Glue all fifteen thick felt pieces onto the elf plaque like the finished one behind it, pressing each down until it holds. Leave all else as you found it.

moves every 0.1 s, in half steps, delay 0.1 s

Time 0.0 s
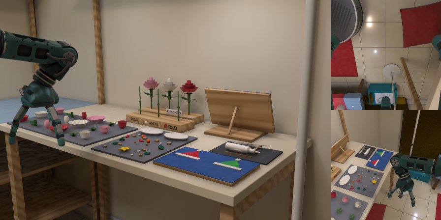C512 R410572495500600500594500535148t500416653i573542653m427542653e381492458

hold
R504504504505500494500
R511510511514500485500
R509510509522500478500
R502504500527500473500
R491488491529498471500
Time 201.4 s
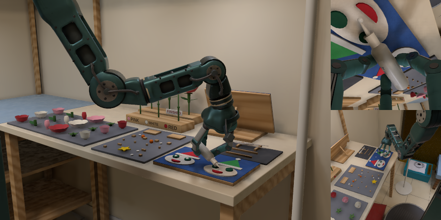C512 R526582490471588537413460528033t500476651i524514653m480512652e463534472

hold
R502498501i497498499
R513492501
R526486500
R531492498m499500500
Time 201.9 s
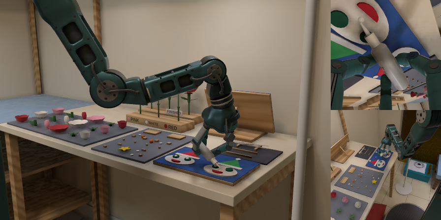C512 R529580490471588537413460528034t500475652i524514653m479512652e465533472

R529502499
R518506499t500499500
hold
hold
hold
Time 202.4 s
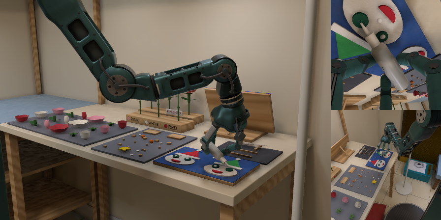C512 R533581490471588537413460528035t500474652i524514653m479512652e469531472

Rt500503499i493496498m504498499
Rt500506498i490494496m507496497
hold
hold
hold
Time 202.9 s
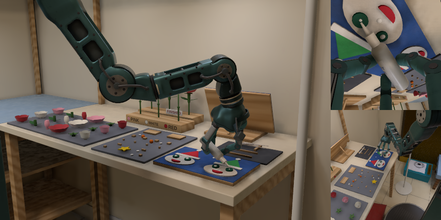C512 R533581490471588537413460528031t500477652i523513653m481511651e469531472

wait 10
Rt500502499i493496497m503498499
Rt500501500i494497498m502499500
Rt500499500i495497498m501499500
Ri496498499m501500500
hold
Ri497498499m499500500
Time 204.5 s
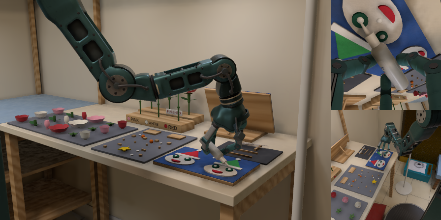C512 R533581490471588537413460528033t500476652i523513653m480512652e469531472

Rt500499500
R500496500
R499484502
R504472506i497498499
R515466521496498494500
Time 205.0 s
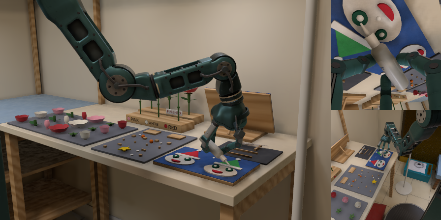C512 R533578490471588537413460528035t500475652i524514653m479512652e469530472

R530470538489494489500
R541484558484490482500
R550500568481490479500
R550512573480488476500
R552516572480488476500
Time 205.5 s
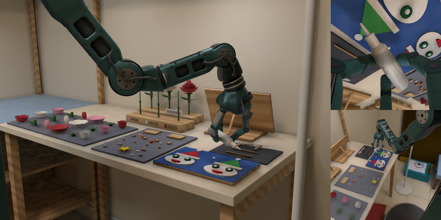C512 R545576506485597520405480525035t500475652i524514653m479512652e473527481

R551520571480488476500
R548522568480490476500
R542524561481490477500
R537524552484492480500
R528522538489494485500
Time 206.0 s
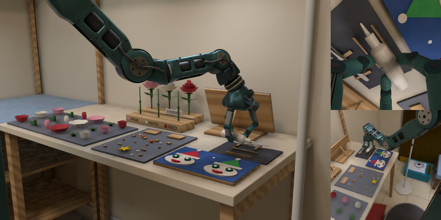C512 R556582520500600504402499518035t500475652i524514653m479512652e478520494

R520516526492494488500
R508510512
hold
hold
R500500500
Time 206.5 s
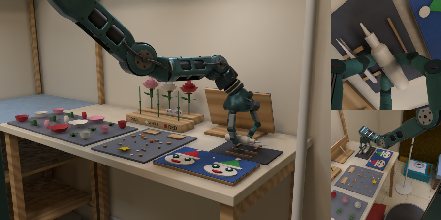C512 R559584523505600501401505516035t500475652i524514653m479512652e479517497

hold
hold
R501514498
R501526498501502503500
R501528498
R502520501
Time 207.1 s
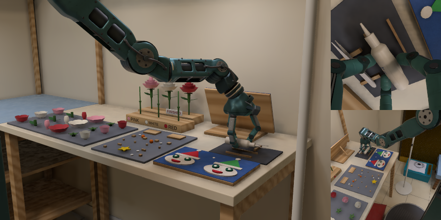C512 R559588523504600501401504517035t500475652i524514653m479512652e481515497

R500516500
R500510500
hold
R500502500
Rt500498500i499499499m498501500
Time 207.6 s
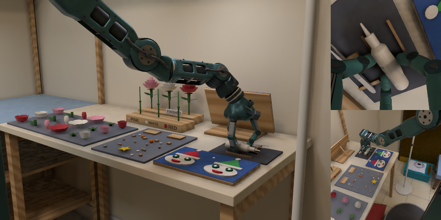C512 R559591523504600501401504517035t500474652i524514653m479512652e482514498

Rt500496500i501501499m496502500
Rt500495501i503502500m494503501
Rt500496501i503502500m495503501
Ri502501500
Rt500499500
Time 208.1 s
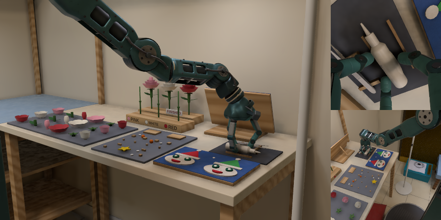C512 R559591523504600501401504517045t500469653i527516653m473516653e482514498

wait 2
R500494500
R500484500
R500474500
R500466500
R500464500
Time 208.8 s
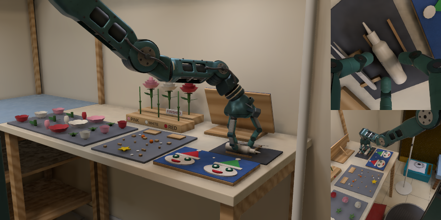C512 R559587523504600501401504517046t500469653i527516653m473516653e481516497

R500466500
R500480500
hold
hold
hold
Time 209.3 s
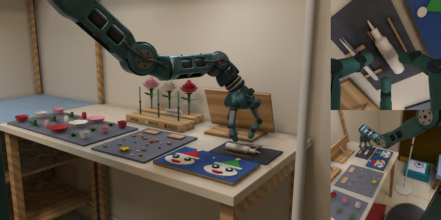C512 R559582523504600501401504517046t500469653i527516653m473516653e480517497

hold
R500498500t500492502i506504502m493504502
Rt500475505i521512504m479512504
Rt500458502i536521502m464521502
Rt500459498i539522498m462522498
Rt500471496i528516496m472516496
Rt500486497i514508496
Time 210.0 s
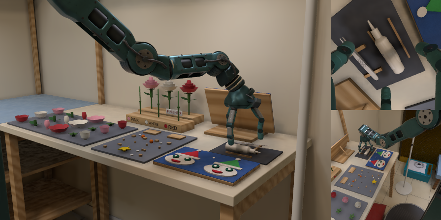C512 R559581523504600501401504517132t500425655i564537656m436537655e480517497

Rt500494498
hold
hold
R477498508499506502500t500511500i496498500m504498500
R452498517499514502500t500514500i491495500m509495499
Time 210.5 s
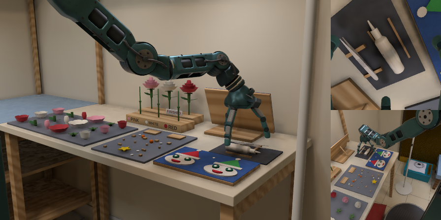C512 R559581523504600501402504517148t500416652i572542653m427542653e479518497

R423496529499522502500t500512500i490494500m509495499
R406494534500528500500t500507499i491495499m509495499
R393494538499532502500t500505500i491495500m510495500
R389494538501532503500t500504500i490494500m510494500
R389494538500532504500t500505500i490494500m511494500
